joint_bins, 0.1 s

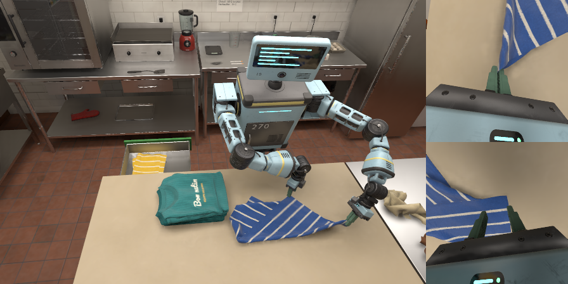R joints 95 -2 -103 89 80 -77 53, 369 87 889, 1 0 -100, -64 77 -1, 43. L joints 99 49 -112 75 -60 43 -85, 573 299 886, 23 -44 -87, -96 2 -26, 2. Torso joints 490. Base. Camera 1169 -465 2004, -74 11 -67, 12 99 3

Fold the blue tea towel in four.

127 127 127 126 127 128 130 101 128 128 128 128 128 128 128 7 128 128 128 128
